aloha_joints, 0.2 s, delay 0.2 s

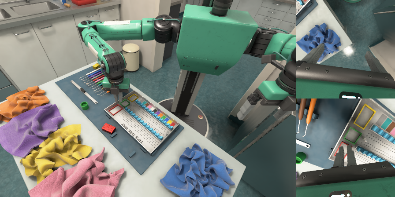R joints 64 79 -63 126 87 -94 37, 436 -388 64, 0 0 -100, -16 99 0, 9. L joints 109 35 -87 102 -72 100 -96, 540 127 251, 0 0 -100, -25 97 1, 110. Torso joints 561. Base. Camera 883 -165 598, -67 -12 -73, -22 97 5
[1.903, 0.606, -1.522, 1.784, -1.250, 1.745, -1.677, 1.00, 1.124, 1.372, -1.099, 2.198, 1.516, -1.645, 0.646, 0.08, 0.561, 0.000, 0.000, 0.000]

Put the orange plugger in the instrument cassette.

[1.903, 0.606, -1.522, 1.784, -1.250, 1.745, -1.677, 1.00, 1.086, 1.520, -1.092, 2.207, 1.546, -1.577, 0.839, 0.08, 0.561, 0.000, 0.000, 0.000]
